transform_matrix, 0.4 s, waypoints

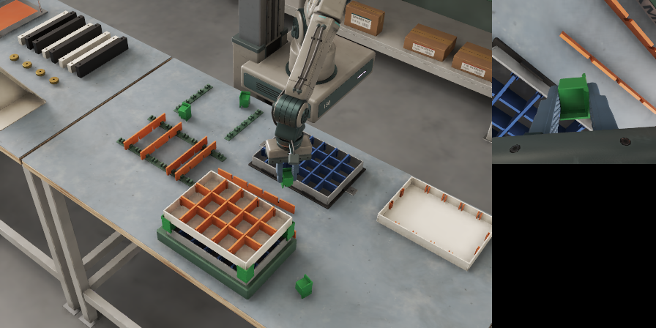R 301 -452 88, 0 0 -100, -66 -75 0, 28. Base. Camera 1010 -1481 1345, -46 55 -70, 77 63 0
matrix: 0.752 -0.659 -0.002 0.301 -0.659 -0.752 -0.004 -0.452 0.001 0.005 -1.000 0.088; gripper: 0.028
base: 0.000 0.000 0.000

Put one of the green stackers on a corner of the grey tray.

matrix: 0.963 -0.268 -0.007 0.213 -0.268 -0.963 0.002 -0.417 -0.008 0.000 -1.000 0.099; gripper: 0.018
